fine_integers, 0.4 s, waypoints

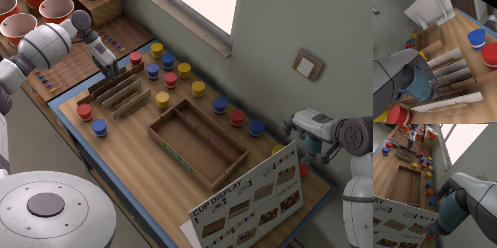R 653 -359 390, 0 0 -100, 64 77 0, 48, tips 22 11 153, 22 104 155, 8 55 93. L 791 429 90, -1 -10 -99, 12 99 -10, 3, tips 21 -41 153, 24 -75 155, 9 -54 92. Camera 112 -285 1169, 49 24 -84, 48 -88 2
65315,-35926,38963,10695,29529,39,4844,2183,1062,15344,2184,10432,15461,847,5461,9252,79090,42870,9024,-1813,-31304,1612,260,2149,-4135,15342,2407,-7456,15486,865,-5414,9240

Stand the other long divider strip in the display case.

65347,-35897,38960,10696,29530,40,4828,2181,1095,15345,2187,10456,15462,846,5459,9238,79138,42900,6071,-1796,-31294,1576,248,2164,-4216,15279,2406,-7453,15487,865,-5431,9230
